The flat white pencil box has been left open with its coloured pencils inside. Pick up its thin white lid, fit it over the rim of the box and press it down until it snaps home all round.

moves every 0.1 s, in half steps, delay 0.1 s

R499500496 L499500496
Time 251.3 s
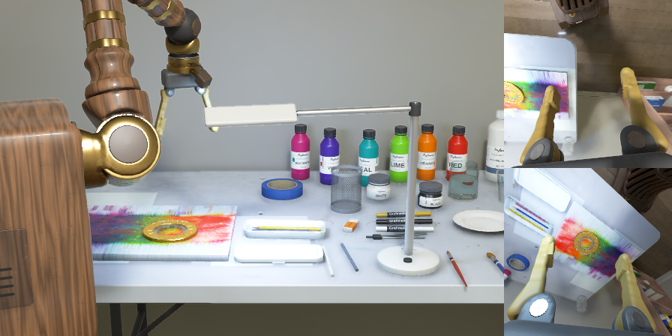C518 R464616669500600500404500471100e436525604 L363632649500600500404500471100e304564601

R501498499501506501500
R500496500503516500500
R498496504506528500500
R497496506506538500500
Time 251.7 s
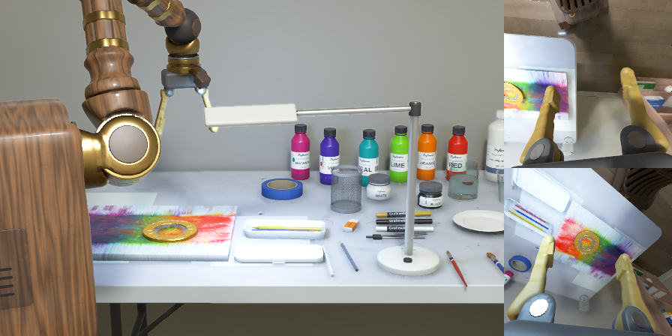C518 R464616669499600501403499476100e436525604 L363632649500600500404500471100e304564601

R498498510508544500500
R501502510508546500500
R503506511511548500500
R504510513511548500500
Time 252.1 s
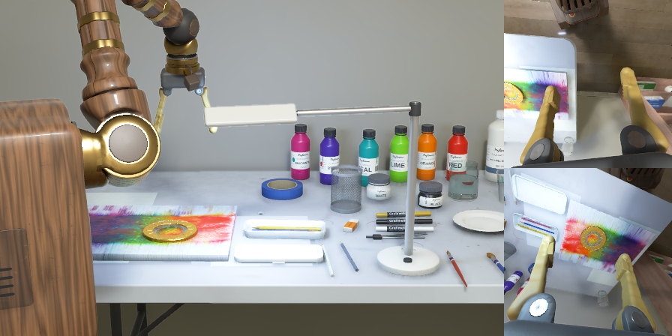C518 R463616671500600505400500501100e432526605 L363632649500600500404500471100e304564601

R505516514510548499500
R507520516510548499500
R511524517510548496500e466542549
R515528516511546495500e465544550
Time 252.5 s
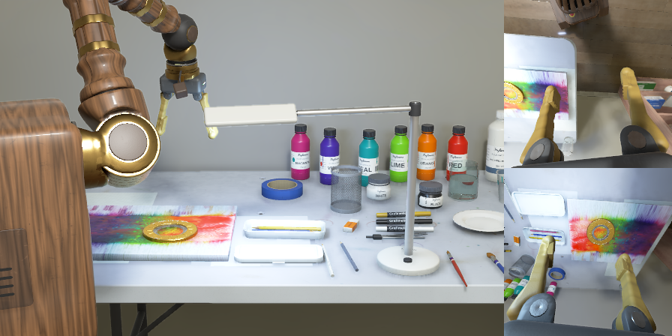C518 R464619674503599511404499529100e428528607 L362632649500600500404500471100e304564601

R518534516511546495500e465548553
R518538516513546493500
R522544515513546493500
R525548515512546492500
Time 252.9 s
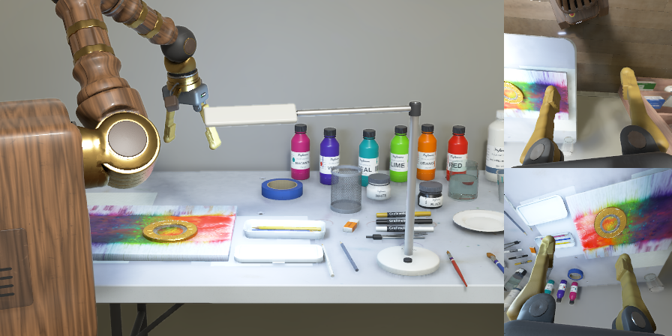C518 R467625678509598515415500553100e423533611 L363632649500600500404500471100e304564601

R529552513512546489500
R532556514512546489500
R535560511513546488500
R537564507512546486500
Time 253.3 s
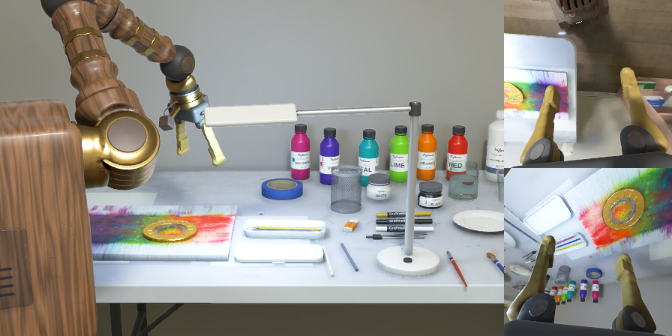C518 R472634681519596518433500574100e420539618 L362632649500600500404500471100e304564601

R541570502510546485500
R545572498510546485500
R551574493509544483500
R556576486509544483500
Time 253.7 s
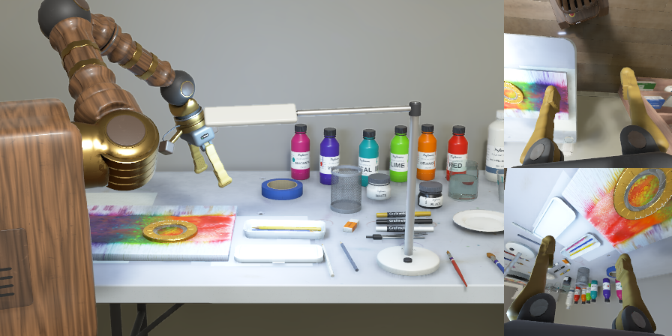C518 R478646682532593516455500589100e416549625 L362632649500600500404500471100e304564601

R559578477508544479500
R562578469508544479500e472630549
R565576458506544478500
R568574446503542477500
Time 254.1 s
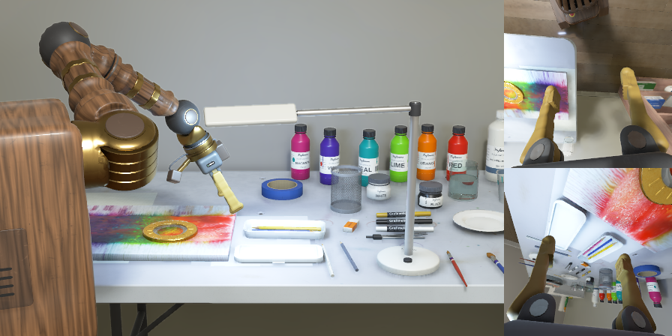C518 R488659678546588509479500598100e413564633 L362632649500600500404500471100e304564601

R564562445503536480500
R552548450502528484500
R536530460502520487500
R523518472500512492500 L502498496
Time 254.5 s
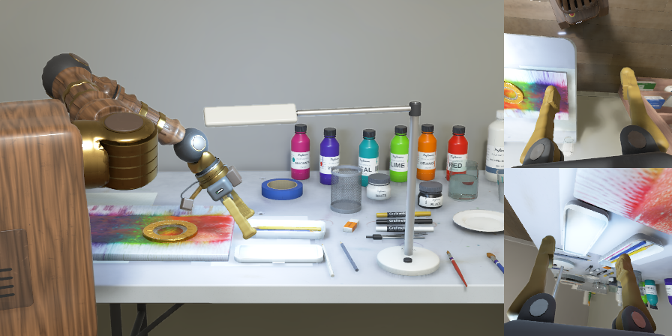C518 R498669670556583500499500600100e412579638 L363632649500600500404500471100e304564601

R513508482502508496500
R509504489
hold
R503500494500500500500
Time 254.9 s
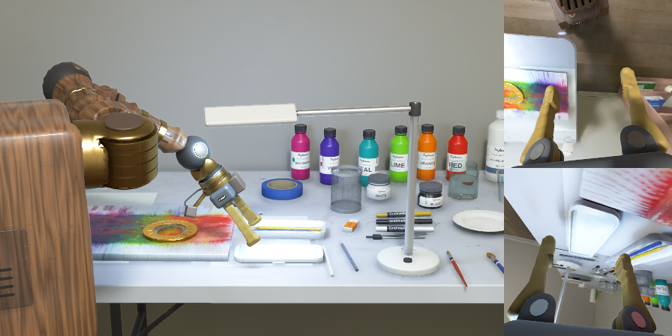C518 R500671668558581498504500600100e412583639 L363632649500600500404500471100e304564601

hold
hold
hold
hold
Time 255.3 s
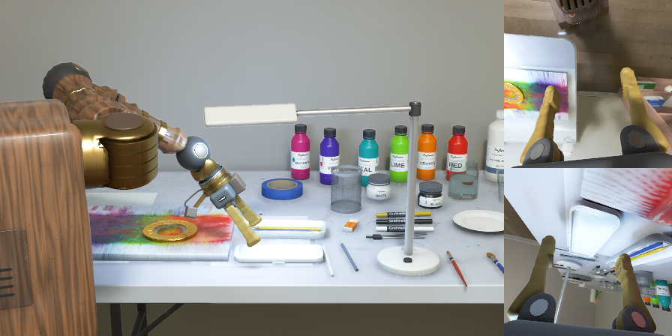C518 R500671668558581498504500600100e412584639 L363632649500600500404500471100e304564601

R503496494
hold
hold
R503498494
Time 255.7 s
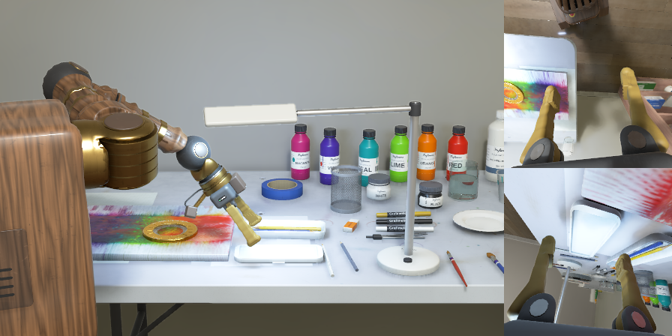C518 R500671668558581498504500600100e412583639 L363632649500600500404500471100e304564601

hold
hold
R517514495
R530528494
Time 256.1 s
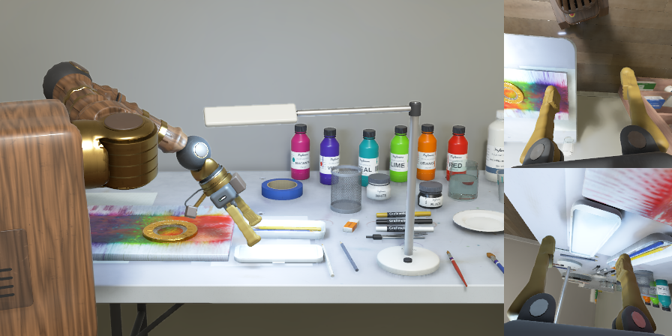C518 R500671667558581498504500600100e413583639 L363632649500600500404500471100e304564601

R537540492
R533542494
R521542493
R511538495
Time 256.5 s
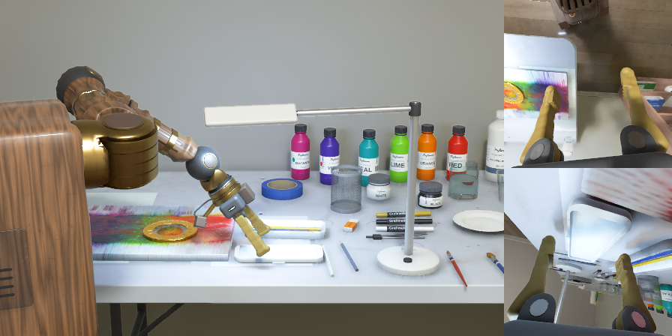C518 R505677667558581497504500600100e417586642 L363632649500600500404500471100e304564601

R507524496
R504512496
hold
R502500496500500500470
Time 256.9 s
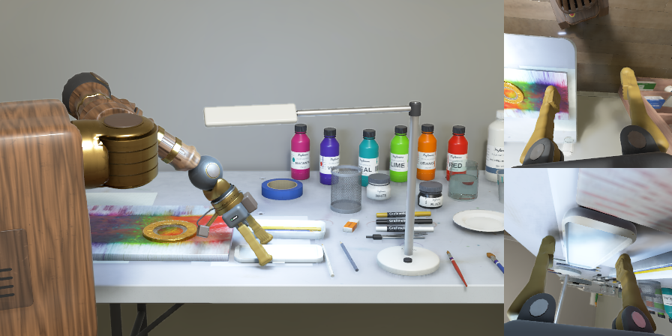C518 R506682667558581497504500600100e420589643 L363632649500600500404500471100e304564601

R502498496
hold
hold
hold
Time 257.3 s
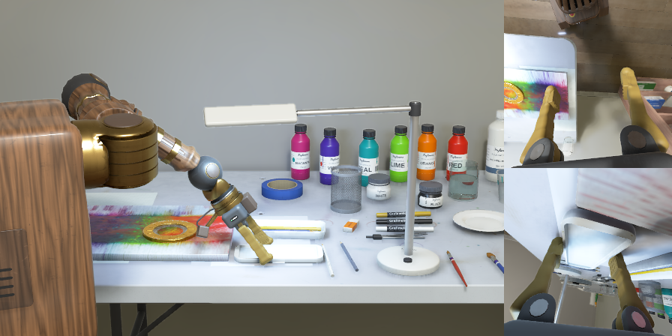C518 R506682667559581497504501600076e420590643 L363632649500600500404500471100e304564601

hold
R503498494503500500494
hold
hold
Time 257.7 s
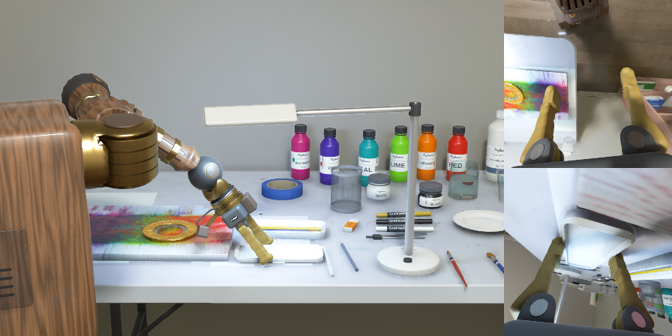C518 R506682667559581498504500600076e420589643 L363632649500600500404500471100e304564601

hold
hold
hold
R503474497
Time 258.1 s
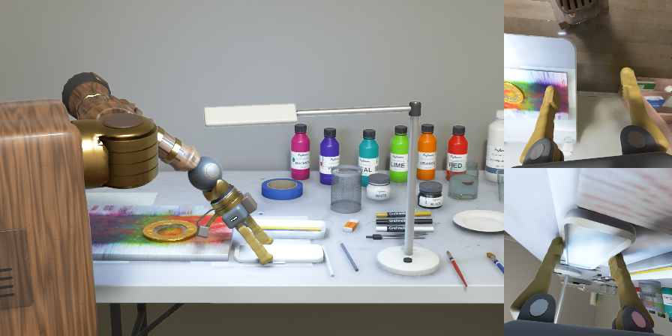C518 R506682667559581498504500600076e420589643 L363632649500600500404500471100e304564601

R501450501
R505432526
R509434553500502500500
R512454585500504500500
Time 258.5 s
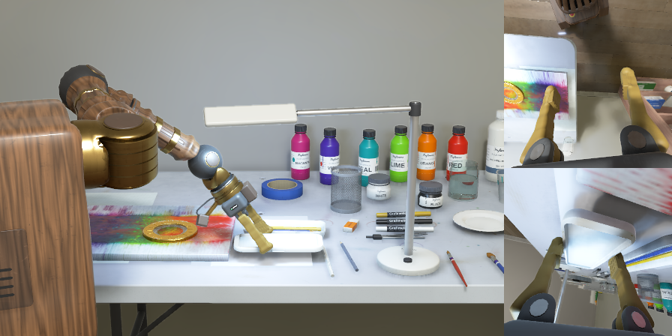C518 R506673671558581498504500600076e418585642 L363632649500600500404500471100e304564601

R514476605500506500500e522582515
R514490614500506500500
R513496612500506500500
R511496592
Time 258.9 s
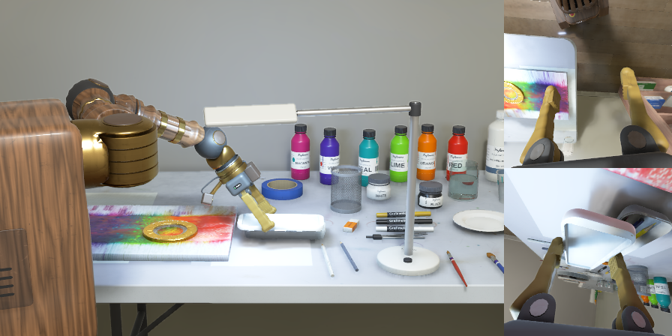C518 R508670687558581495508501600076e421593644 L363632649500600500404500471100e304564601

R508496567501502499500
R506496541
R505498523
R503498511
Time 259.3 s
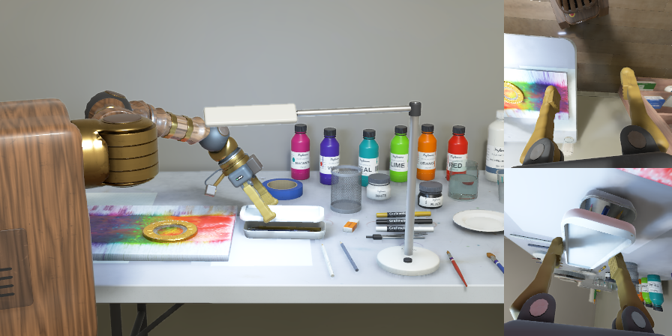C518 R509670699559581494509501600076e429599646 L363632649500600500404500471100e304564601

hold
hold
hold
R504514499501502501500
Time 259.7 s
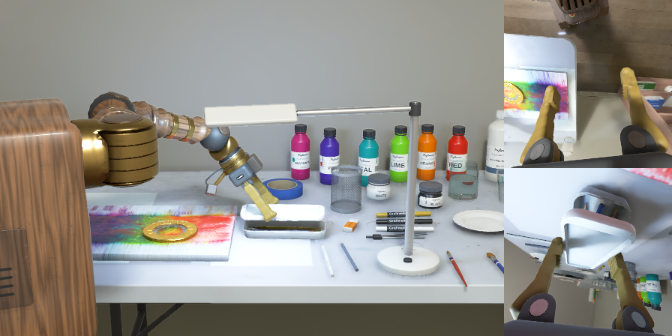C518 R509670700559581494509500600076e431600646 L363632649500600500404500471100e304564601

R506528500501504501500
R507534499
R504530496
R502524496
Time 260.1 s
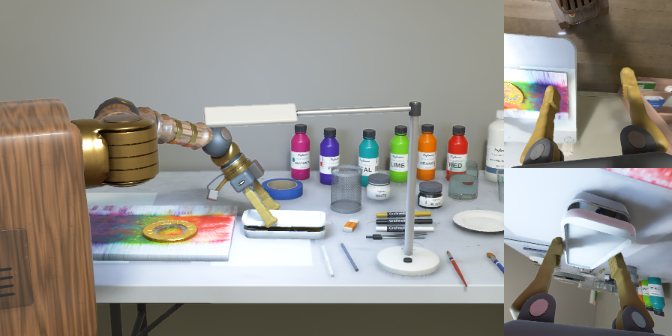C518 R510675701558581493511500599076e434603647 L363632649500600500404500471100e304564601

R499524496
R499526496
R500528494
R499528493
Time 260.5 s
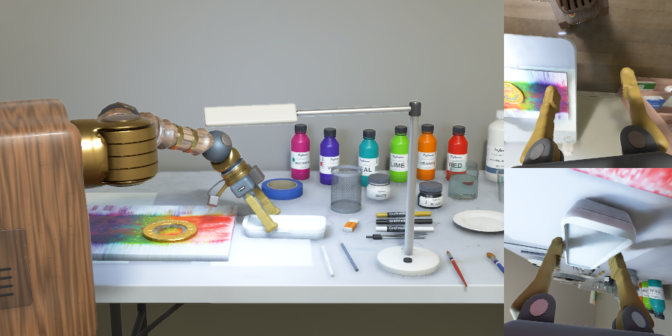C518 R510677701559581494511500599076e434605647 L362632649500600500404500471100e304564601

R499526493
R499514493
R499500493
R500490494
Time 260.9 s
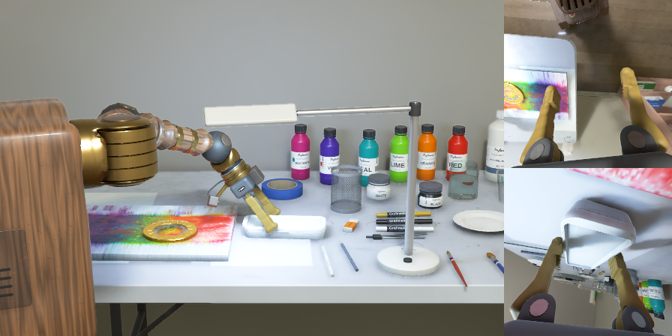C518 R510677701559581494511500599076e435606647 L362632649500600500404500471100e304564601

R502484493
R502484493
R500486494
hold
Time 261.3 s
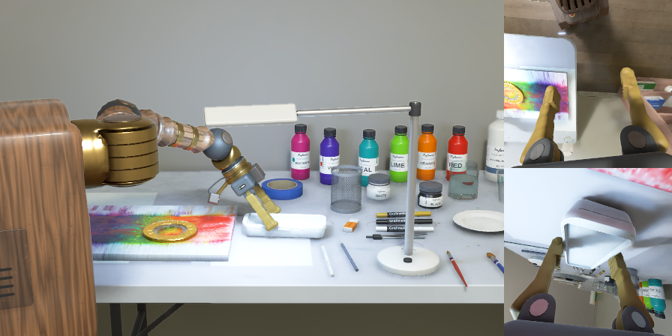C518 R511676701558581494511500599076e434603647 L363632649500600500404500471100e304564601

hold
hold
hold
R500496494
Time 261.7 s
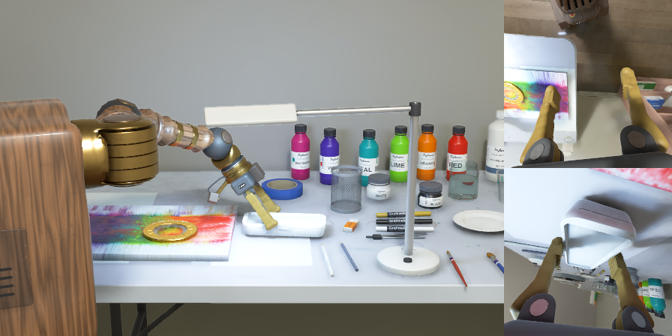C518 R510676701558581494511500599076e434603647 L363632649500600500404500471100e304564601

R500498494
R500504494
R500510494500500500524
hold
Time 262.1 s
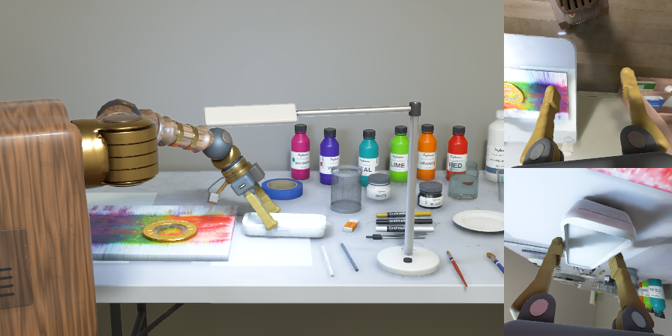C518 R510676701558581494511500599077e434603647 L363632649500600500404500471100e304564601

R500504494
hold
R499494496
R496472496e508512500
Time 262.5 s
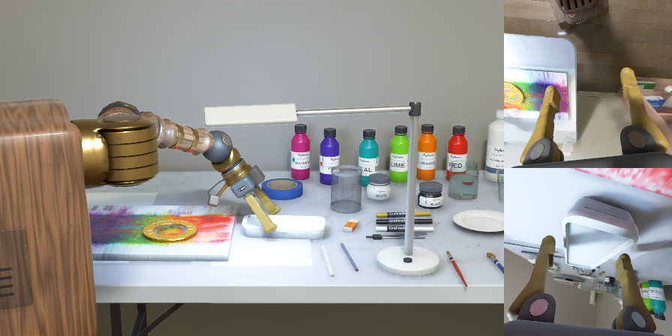C518 R511677701558581493511500599100e434605647 L363632649500600500404500471100e304564601

R492448497
R469424499
R448414500
R439418503
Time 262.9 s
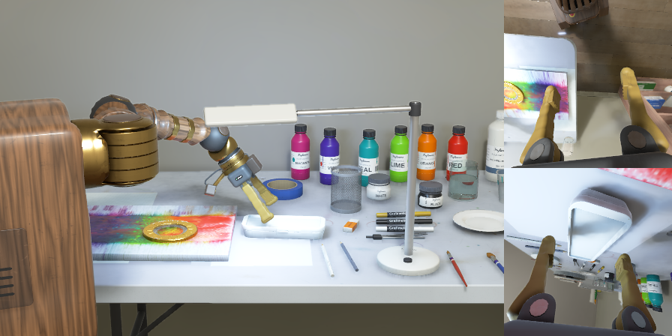C518 R508669701558581493511500599100e432601646 L363632649500600500404500471100e304564601

R446432502
R466458499
hold
hold
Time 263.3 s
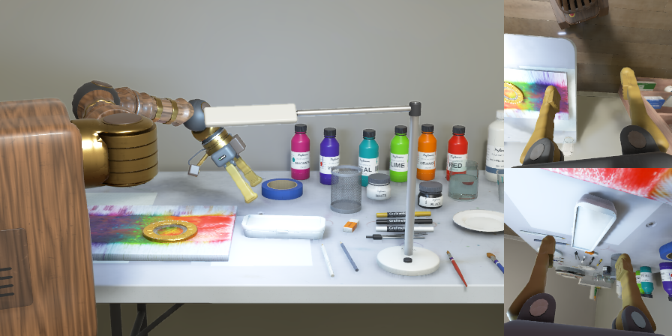C518 R500659702558581494511500599100e424594645 L363632649500600500404500471100e304564601

hold
hold
hold
R500498494
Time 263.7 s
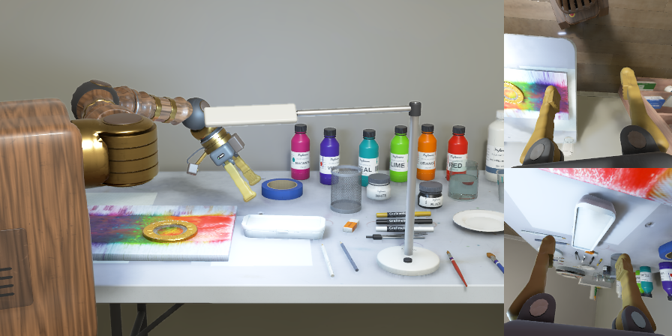C518 R499659702558581493511500599100e423593644 L363632649500600500404500471100e304564601

hold
hold
hold
hold
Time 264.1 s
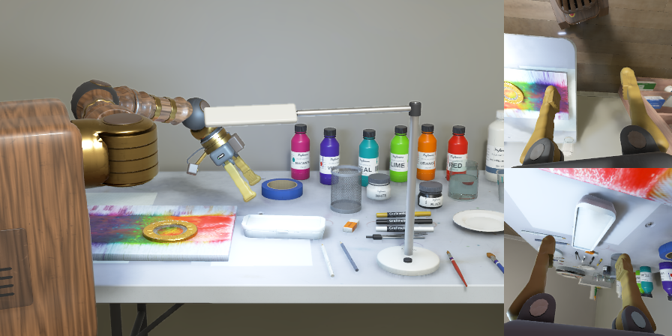C518 R499659702558581493511500599100e423593644 L363632649500600500404500471100e304564601

done
